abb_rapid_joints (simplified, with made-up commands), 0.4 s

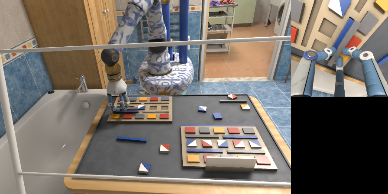R joints -5 29 -33 111 24 47 -44, 460 -152 60, 1 3 -100, 100 3 2, 17, tips 0 -18 147, 13 8 146, -13 8 146. Torso joints 471. Base. Camera 1232 100 593, -84 -14 -52, -12 99 -8
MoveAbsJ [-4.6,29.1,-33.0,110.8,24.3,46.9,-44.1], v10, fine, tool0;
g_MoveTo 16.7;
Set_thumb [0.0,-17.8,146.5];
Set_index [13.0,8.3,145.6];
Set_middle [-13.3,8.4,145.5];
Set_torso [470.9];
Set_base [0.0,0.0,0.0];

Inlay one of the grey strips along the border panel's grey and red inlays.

MoveAbsJ [-4.0,20.4,-34.7,126.1,21.8,40.0,-47.3], v300, fine, tool0;
g_MoveTo 2.0;
Set_thumb [0.0,-15.4,145.7];
Set_index [11.7,6.8,144.9];
Set_middle [-12.0,6.9,144.9];
